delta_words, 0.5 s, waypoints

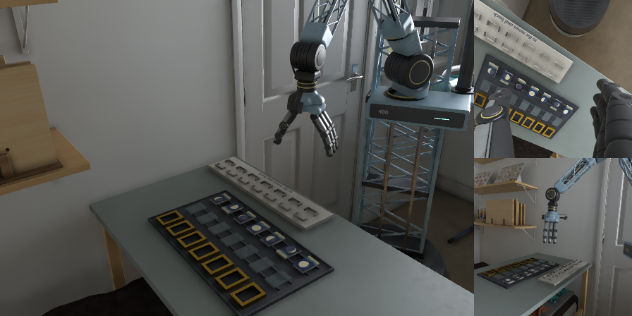R 197 592 1327, 0 100 0, 90 0 -44, 152, tips 0 -92 176, 30 90 178, 0 90 178, -30 90 178. Base. Camera 882, -1 43 90, 100 3 0

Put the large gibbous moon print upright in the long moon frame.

R left 1 down 1 tipaway 0i500500500m500500500r500500500 B622488386
